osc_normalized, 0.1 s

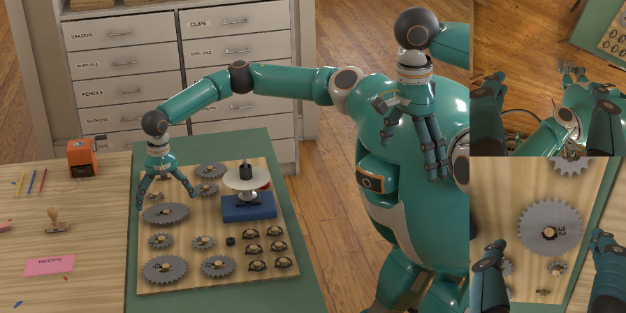R 546 -427 66, 0 0 -100, 98 -18 0, 126, tips 0 -76 144, 12 76 145, -12 76 146. L 302 319 470, 0 0 -100, 0 -100 0, 126, tips 0 75 145, 12 -74 147, -12 -74 147. Base. Camera 1024 1226 1092, -34 -81 -47, -90 42 -7

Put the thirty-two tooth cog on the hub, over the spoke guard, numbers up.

[0.000, -0.001, -0.032, 0.000, 0.000, 0.000, -1.00, 0.000, 0.000, 0.000, 0.000, 0.000, 0.000, 0.000, 0.000, 0.000, 0.000, 0.000, 0.000, 0.000, 0.000, 0.000, -1.00, 0.000, 0.000, 0.000, 0.000, 0.000, 0.000, 0.000, 0.000, 0.000, 0.000, 0.000, 0.000]
